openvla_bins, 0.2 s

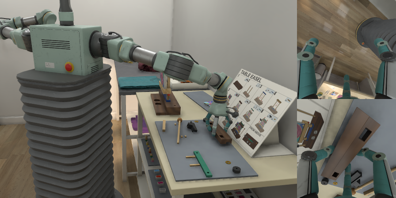R 320 151 1197, -2 94 33, -99 2 -12, 55, tips 0 -41 147, 25 20 145, -26 20 145. L -612 -270 1610, -2 95 33, 94 13 -30, 142, tips 0 82 146, 72 -41 146, -72 -41 146. Base. Camera 571, 2 -94 -33

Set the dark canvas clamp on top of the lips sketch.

125 93 136 128 148 133 71 128 128 128 128 128 128 128 128 128 128 128 128 128 128 128 255 128 128 128 128 128 128 128 128 128 128 128 128
